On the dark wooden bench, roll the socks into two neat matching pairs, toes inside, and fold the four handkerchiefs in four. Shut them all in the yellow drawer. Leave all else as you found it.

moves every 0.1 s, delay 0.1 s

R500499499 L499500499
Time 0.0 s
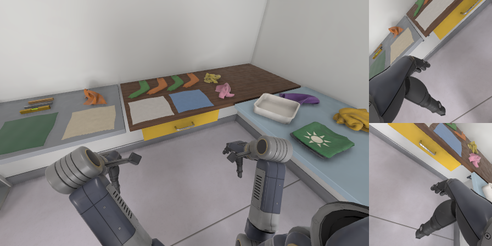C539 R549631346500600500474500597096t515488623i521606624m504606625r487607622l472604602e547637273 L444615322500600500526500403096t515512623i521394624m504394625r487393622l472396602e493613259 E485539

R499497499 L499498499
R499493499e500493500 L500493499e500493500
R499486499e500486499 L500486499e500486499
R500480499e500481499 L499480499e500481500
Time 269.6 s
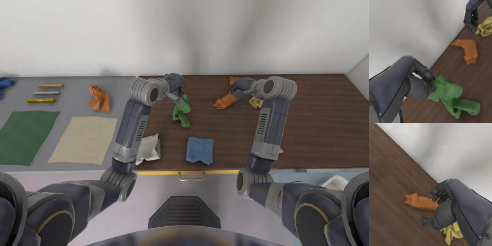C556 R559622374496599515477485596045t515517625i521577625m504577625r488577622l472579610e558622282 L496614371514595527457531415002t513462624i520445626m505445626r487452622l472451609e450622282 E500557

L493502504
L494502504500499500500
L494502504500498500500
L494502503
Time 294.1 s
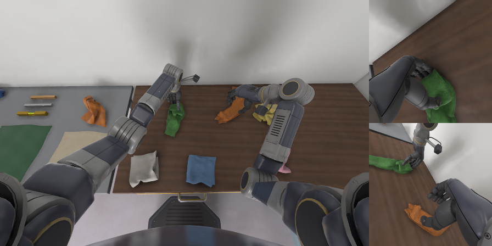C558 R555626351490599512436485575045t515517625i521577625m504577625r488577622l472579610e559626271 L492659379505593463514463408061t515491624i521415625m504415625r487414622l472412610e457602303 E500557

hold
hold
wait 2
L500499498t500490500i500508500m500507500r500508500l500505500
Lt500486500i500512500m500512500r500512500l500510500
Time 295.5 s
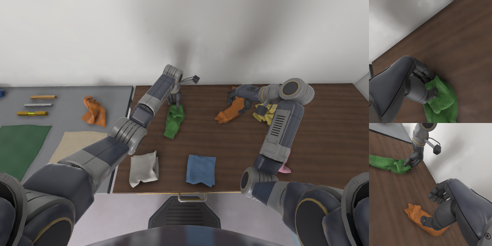C558 R555626351490599512436485575045t515517625i521577625m504577625r488577622l472579610e559626271 L492660379505593463514463408015t515469624i521439625m504439625r487439622l473436609e457602303 E500557

Lt504469487i499516493m500509496l500506500
Lt503474489
Lt502481492i500511496m501506498r500502500
Lt501489496i500508498m501504499l500501500
L500500498t501494498i500506499m500503500r500502500l500502500
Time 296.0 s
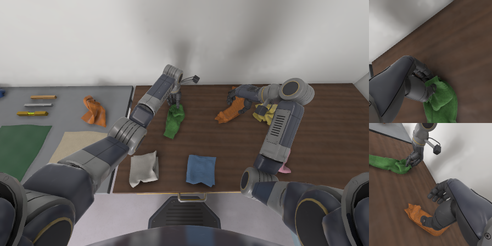C558 R555626351490599512436485575045t515517625i521577625m504577625r488577622l472579610e559626271 L492660379505593463514463408004t516461622i521441624m504441624r487445622l472442609e457602303 E500557

L500500498501500499500t500497499i500505499
L499500498t500499500i500504500r500502500l500502500
L499500498500500500500t500504501i500500501m500501500
L500500499
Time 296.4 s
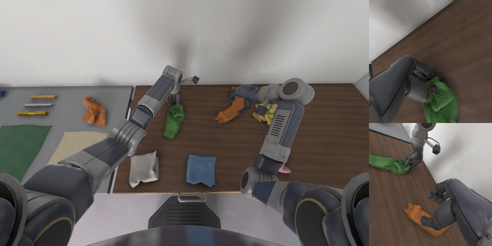C558 R555626351490599512436485575045t515517625i521577625m504577625r488577622l472579610e559626271 L492660379506593464514463408007t515465623i521442626m504443625r487447622l472445609e456603302 E500557

L500500499r500501500l500501500
Li500501499
L499500498
hold
L499500498
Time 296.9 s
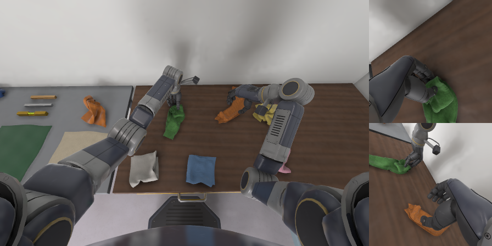C558 R555626351490599512436485575045t515517625i521577625m504577625r488577622l472579610e559626271 L492660378506593464514463408009t515467624i521442625m504443625r487447622l472446609e457603302 E500557

L500500498
hold
L500500498
hold
L499500498
hold
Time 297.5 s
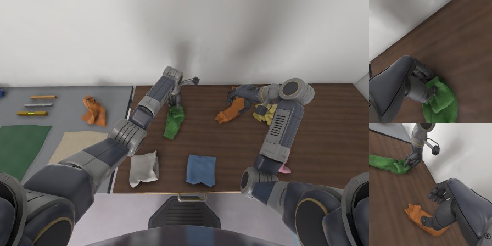C558 R555626351490599512436485575045t515517625i521577625m504577625r488577622l472579610e559626271 L492661378506593464514463408009t515467624i521442625m504443625r487447622l472446609e457603302 E500557

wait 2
Lt500492498i500504499m500502499
Lt502479493i499511496m501506498
Lt504467485i499517493m501509496
Lt505465481i499520491m501510495
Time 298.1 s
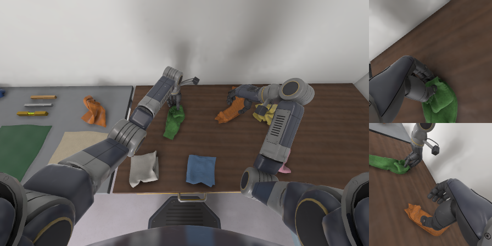C558 R555626351490599512436485575045t515517625i521577625m504577625r488577622l472579610e559626271 L492661378506593464514463408004t516462623i521443625m504444625r487447622l472446609e456603302 E500557

Lm500511495r500501500l500501500
Lt505466481i500521491r500502500
Li502522491m501511495l500501500
Lt506466481m502512495r500502500l500502500
